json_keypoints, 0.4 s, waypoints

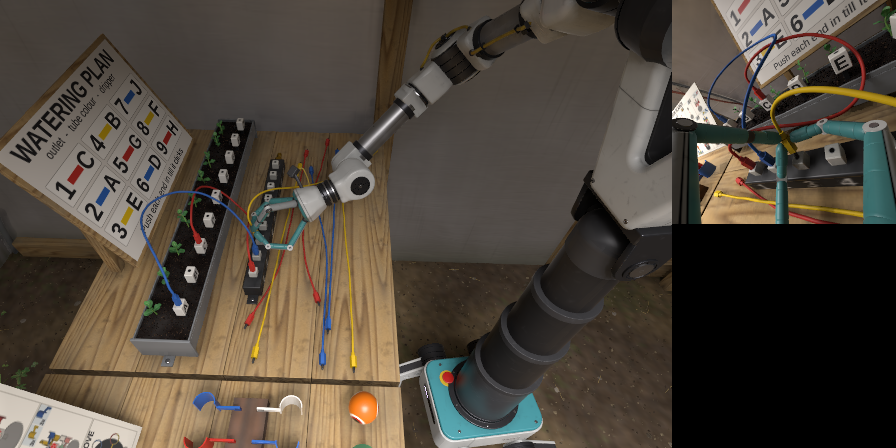R 616 -270 73, 92 27 -28, -15 -41 -90, 10, tips 0 -10 166, 12 8 168, -9 2 166. Base. Camera 473 331 786, -8 -65 -76, -99 11 1
{"arm": {"points": [505.5, -301.8, 106.6, 618.5, -263.8, 86.5, 614.0, -276.1, 59.7], "thumb": [0.0, -10.3, 166.1], "index": [11.9, 8.2, 167.9], "middle": [-9.0, 1.9, 165.8]}, "base": [0.0, 0.0, 0.000]}

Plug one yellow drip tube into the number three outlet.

{"arm": {"points": [506.6, -300.4, 99.3, 618.9, -264.4, 74.8, 615.8, -272.7, 56.8], "thumb": [0.0, -8.3, 165.1], "index": [4.6, 2.3, 164.4], "middle": [-5.0, 2.9, 164.8]}}
